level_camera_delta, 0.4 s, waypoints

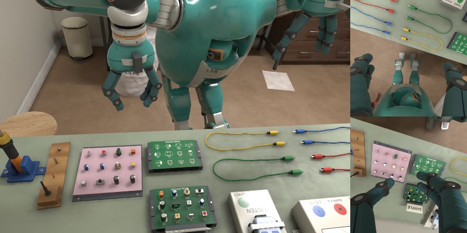R -68 335 413, 1 100 3, 91 -2 42, 41, tips 0 -36 146, 12 23 147, -12 23 147. L 327 250 536, 0 100 0, -93 0 -37, 126, tips 0 75 145, 12 -74 147, -12 -74 147. Camera 547, 4 68 74, 100 -7 0

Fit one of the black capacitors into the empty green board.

R506540455501498499475t500517500i500492499m500492499 L500500500
